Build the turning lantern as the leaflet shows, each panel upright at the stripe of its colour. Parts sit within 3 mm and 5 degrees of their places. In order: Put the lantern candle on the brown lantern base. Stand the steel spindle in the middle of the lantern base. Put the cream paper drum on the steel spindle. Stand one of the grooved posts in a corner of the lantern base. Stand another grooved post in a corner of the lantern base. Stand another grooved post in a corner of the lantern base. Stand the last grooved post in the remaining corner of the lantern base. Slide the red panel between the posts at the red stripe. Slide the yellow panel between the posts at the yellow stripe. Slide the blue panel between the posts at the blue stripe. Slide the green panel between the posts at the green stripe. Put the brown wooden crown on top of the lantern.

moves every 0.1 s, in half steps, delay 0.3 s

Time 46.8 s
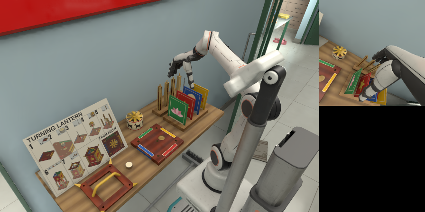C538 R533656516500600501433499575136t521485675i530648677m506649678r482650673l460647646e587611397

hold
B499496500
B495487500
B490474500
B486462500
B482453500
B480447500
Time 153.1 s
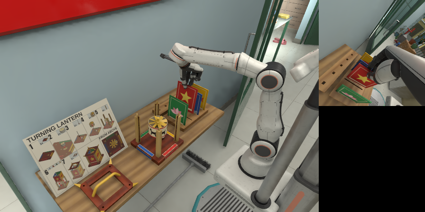C538 R545665528501600502556498583000t521557677i534577678m508577678r485561580l469559573e620610445

R527416459501462503500
R517422446501464503500
R505428438502464501500
R490436431502464501500
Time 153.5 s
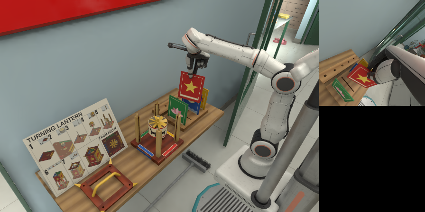C538 R550648523500600504533497594000t521557677i534577678m508577678r485561580l469559573e634609437

R479442427500464500500
R467452425500464500500
R459458424500462500500
R455466423500462500500
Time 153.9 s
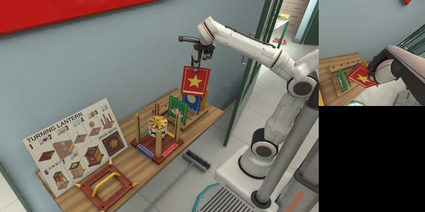C538 R549631506498600506502495600000t521557677i534577678m508577678r485561580l469559573e643609433

R452474420499462502500
R450484419499464502500
R446490418499464502500
R444500419499462502500
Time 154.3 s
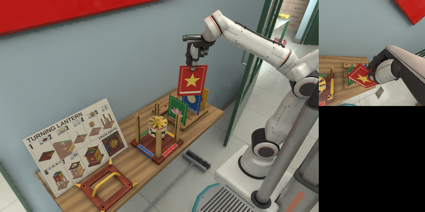C538 R539623489497600507474493596000t521557677i534577678m508577678r485561580l469559573e644609435

R446508419500462500500
R447516420498462499500
R447522420497464501500
R454528431499468502500
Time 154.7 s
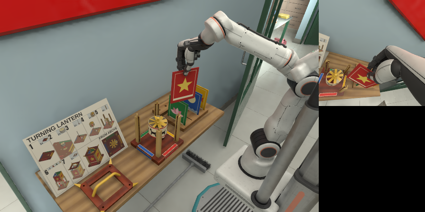C538 R529622473496600507451492587000t521557677i534577678m508577678r485561580l469559573e643609437

R464530445499472502500
R476530466497480503500
R488530485497490503500t501515495i498493497m500493497
R497518497
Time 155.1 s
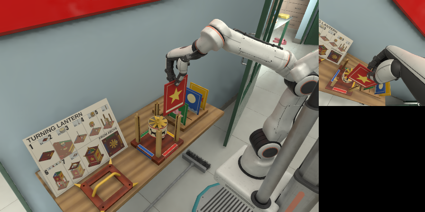C538 R518627457495600508430491571000t521557677i534577678m508577678r485561580l469559573e642609438

R500506500
R502500501
hold
hold
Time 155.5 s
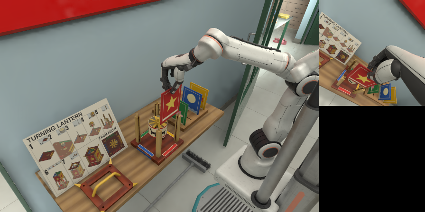C538 R516632454494600507425491566000t521557677i533577678m509577678r485561580l469559573e643609438

R501502503501500498500
R501504503
R500508500
R500510500
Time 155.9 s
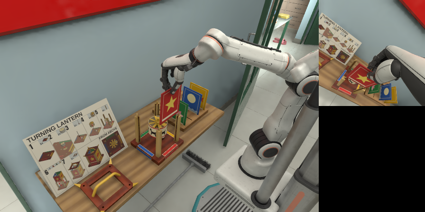C538 R516632454494600506425491566000t521557677i533577678m509577678r485561580l469559573e643609438

R502516501
R503522503501500498500
R503530503
R502532501
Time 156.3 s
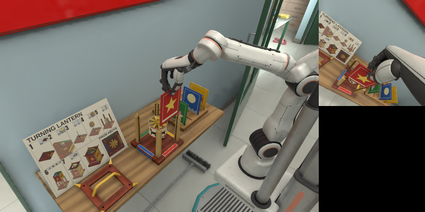C538 R515634454495600507425492566000t521557677i533577678m509577678r485561580l469559573e644609438

R502520501
hold
R502498501
hold
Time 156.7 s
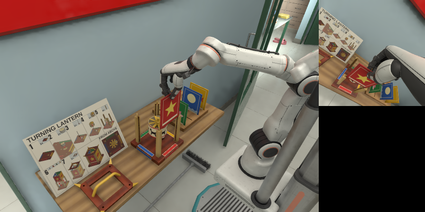C538 R516641454496600507425492566000t521557677i533577678m509577678r485561580l469559573e645609438

R502502501
R502516501501500503500
R502532501
R502552501
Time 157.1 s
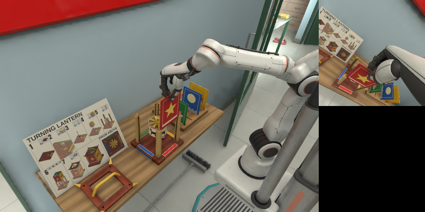C538 R515641454496600507425492566000t521557677i533577678m509577678r485561580l469559573e645609438

R502566501
R502576501
R503580503
R503582503
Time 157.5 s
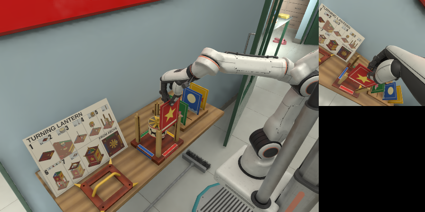C538 R515652453495600508425491566000t521557677i533577678m509577678r485561580l469559573e648610438

R502580501
R502572501
R502564501
R502550501
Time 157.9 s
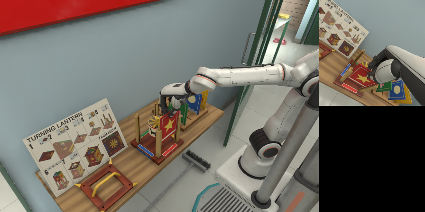C538 R515670454495600508425491566000t521557677i533577678m509577678r485561580l469559573e650610438

R502542501
R502530501
R504520501
R504508501
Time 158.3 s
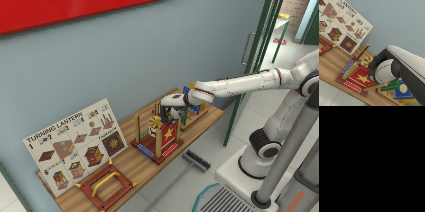C538 R515684454495600508425491566000t521557677i533577678m509577678r485561580l469559573e649610438

R501500503
hold
hold
R502500501t501511496i499495498m499494497
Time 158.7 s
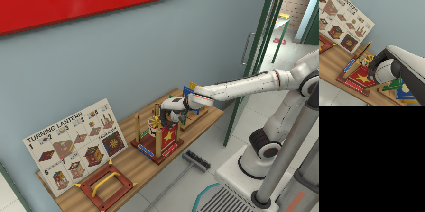C538 R515685454494600508425491566000t521557677i533577678m509577678r485561580l469559573e649610438

Rt500504499i500498499m500498499
Rt500499500i500501500m500501500
Rt500499500
Rt500498500i500502500m500502500
Rt500498500i500503500m500503500
Rt500494500i500506500m500506500r500499502l500499502
Rt500490500i500511500m500510500r500500505l500500504
Rt500489500m500510500r500499506l501497507
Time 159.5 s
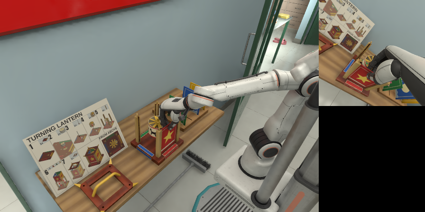C538 R515685454495600508425491566003t521554677i534579678m509579678r485561580l469559573e649610438

Rr501495506l502496506
Rr500496506l501498506
Rr500499506l501499504
R502496501r500501505
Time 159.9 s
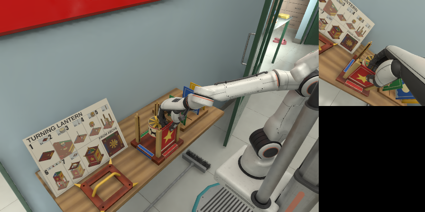C538 R515685454495600508425491566026t521542677i534590678m509590678r486559586l469556579e649610438

R502478501r500500503l501500502
R501456504500502500500r500500502
R502440518500510500500l500500501
R502436537500522500500
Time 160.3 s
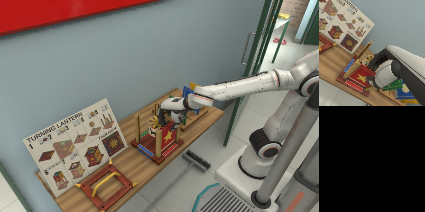C538 R515685454495600508425491566028t521541677i534590678m509591678r486557592l470555583e649610438

R507444560500530500500
R513460579500534500500
R520472589499536502500
R525482593500536500500
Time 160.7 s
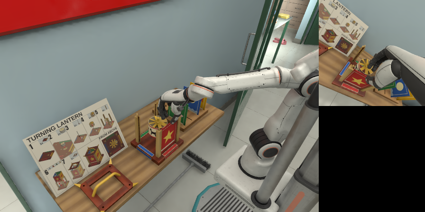C538 R516671461495600508436491576028t521541677i534590678m509591678r486557594l470555584e647610438

R528488597500536500500
R528494597500538500500
R530496597502538501500
R532498596502536501500
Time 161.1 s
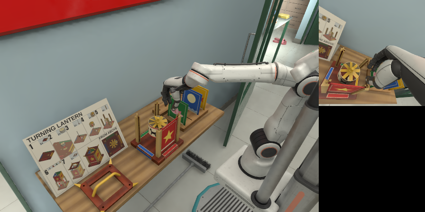C538 R520666481496600507458492591028t521541677i534590678m509591678r486557594l470555584e644609436

R537500595502536501500
R539502594503538499500
R540506592501538498500
R542506591500536500500
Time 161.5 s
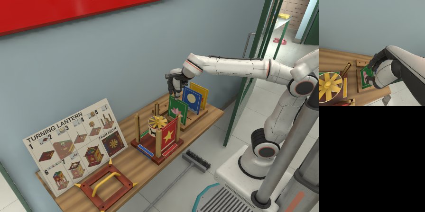C538 R526666499497600507481493598028t521541677i534590678m509591678r486557594l470555584e638609436

R547508589500536500500
R551510586500536500500
R554512581501536498500
R561514581501538498500
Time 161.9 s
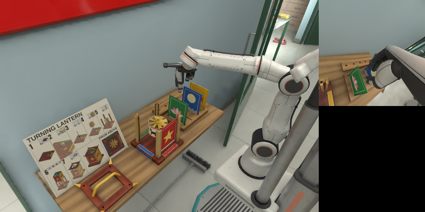C538 R535666519498600506509494599028t521541677i534590678m509591678r486557594l470555584e631609439

R565516576500536500500
R568520572500536500500
R570522567500536500500
R570528561499536497500
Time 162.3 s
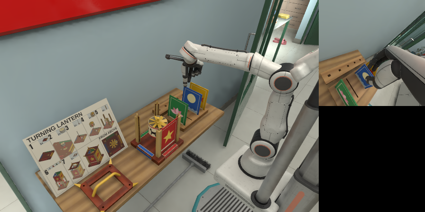C538 R549670538499600504539496592028t521541677i534591678m509591678r486557594l470555584e625609443

R562532552499532497500
R550536539499526497500
R529536521501516498500
R513532507501508498500
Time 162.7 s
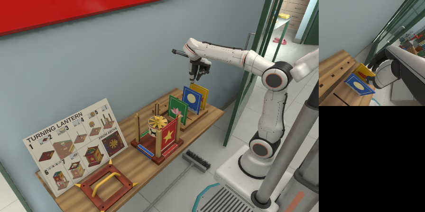C538 R561675550500600502559498581028t521541677i534591678m509591678r486557594l470555584e621610449

R504518499
hold
hold
hold
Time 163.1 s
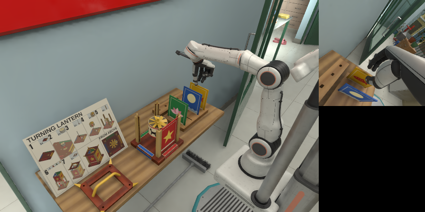C538 R567682554501600502567498574028t521541677i534591678m509591678r486557594l470555584e619611451

hold
R504510499500502500500t500506500i500496501m500494500
R504520499
R504528499t500506500i500495500m500494500
R503530499501500503500t500505500i500493500m500494500
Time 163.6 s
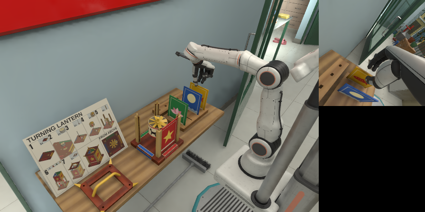C538 R567682554501600502567498574028t521541677i534590678m509591678r486557594l470555584e619611452

R502526501t500505500i500493500m500494500
R502518501t500505500i500493500m500494500
R503508499t500505499i500493499m500494499
Rt500505499i500493499m500494499
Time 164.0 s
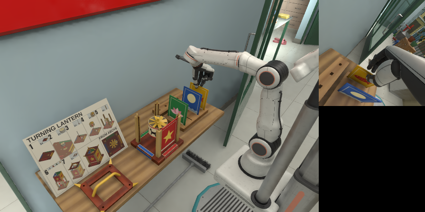C538 R567689555500600502568498574010t521550677i534582679m509581678r486557594l470555584e619611452

Rt500505500
Rt500503499i499498499m500499499
Rt501509497i498497498m499497498r500500497l501501497
Rt502515494i498494497m499494496r500500496l501501496
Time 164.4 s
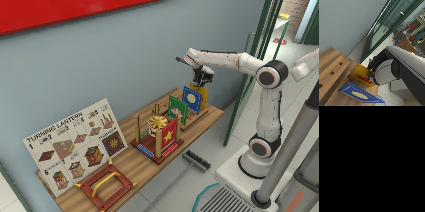C538 R567691555500600502568498573001t521553677i534575678m509576678r486557594l470555584e619611452

Rr500500496
Ri499492498m500493497r500500496l501501496
R503494499r500500496
R503486499r500501496l501501497
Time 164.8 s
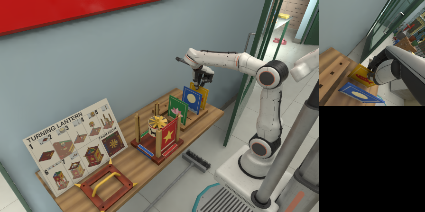C538 R567691555500600502568498573000t521555676i533576678m509576677r486557590l470556581e619611452

R502476501i498493497r500501496l500501497
R502470501
R502466501r499501496l500501497
R502466501
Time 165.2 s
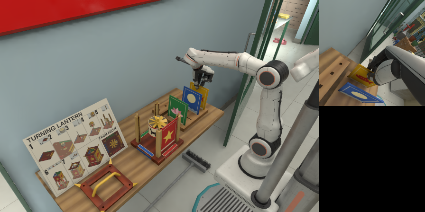C538 R567689555500600502568498573000t521555676i534575678m509575677r486558586l470557577e619611452

R503476499m499494497r499501497l500501497
R503484499
R503492499r500502498
hold
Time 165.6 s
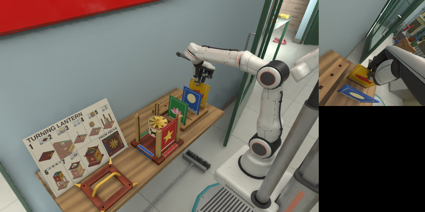C538 R567682555500600502568498573000t521555676i534575678m509575677r486558582l470559574e620611451

hold
R502476501500494500500
R502452501500486500500
R504432499500476500500
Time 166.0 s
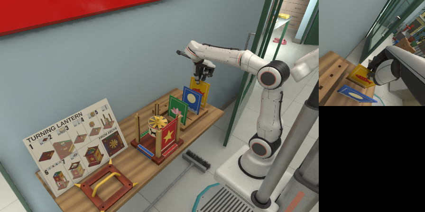C538 R568680555500600502568498573000t521555676i534575678m509575677r486560580l469559572e620611451

R505428498500470500500
R507428498499466502500
R509434499501464503500
R511440500501464503500
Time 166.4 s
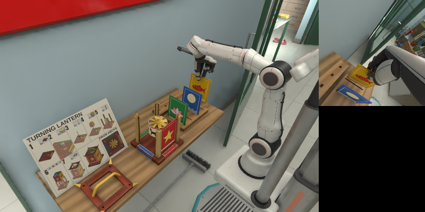C538 R568668555500600502555498584000t521555676i534575678m509575677r486560580l469559572e624610447

R510444497501464503500
R512446496501464503500
R515448493501464503500
R518454490499464502500
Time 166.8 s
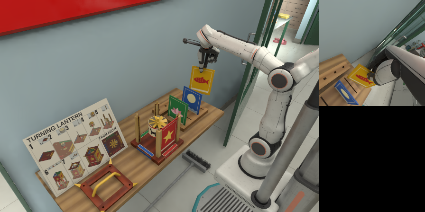C538 R569656555499600502533498594000t521555676i534575678m509575677r486560580l469559572e630609442

R518458485499464502500
R516466474501464503500
R513474464501464503500
R504480457501464503500
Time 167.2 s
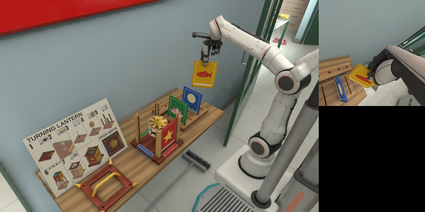C538 R572645553498600501505499600000t521555676i534575678m509575677r486560580l469559572e634609436

R498484453501464503500
R490488450499464502500
R486488450499464502500
R483488452499464502500
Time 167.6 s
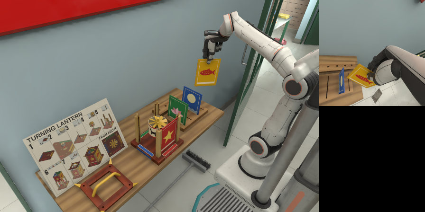C538 R574640545497600502477497597000t521555676i534575678m509575677r486560580l469559572e639609427

R481490451499464502500
R479490452499464502500
R477490452497464501500
R476488453497464501500
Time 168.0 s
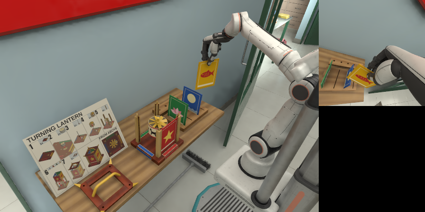C538 R570637534496600502451496587000t521555676i534575678m509575677r486560580l469559572e642610422

R473490455497464503500
R473490455499464504500
R473490455499462502500
R471490456497462501500
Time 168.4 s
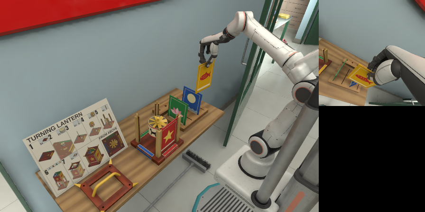C538 R565635523495600501429496570000t521555676i534575678m509575677r486560580l469559572e643611420

R470490458497464501500
R468492457497464501500
R468492457497464503500
R468492459499464504500
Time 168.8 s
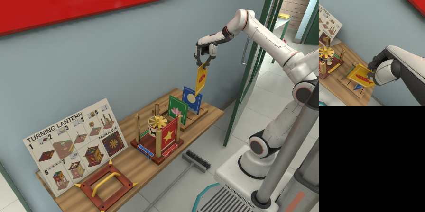C538 R559633513494600500412495547000t521555676i534575678m509575677r486560580l469559572e643610421

R468492459499462502500
R465492460497462501500
R465492462497464501500
R462492463499464502500
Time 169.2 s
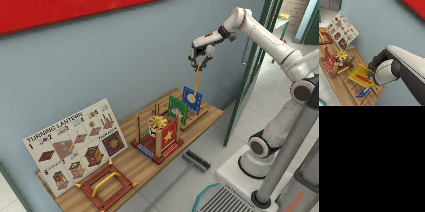C538 R551631503493600499402493517000t521555676i534575678m509575677r486560580l469559572e642610425

R462492463499464502500
R461494467499464502500
R458496468499464502500t501514496r499501499
R457496470497464501500
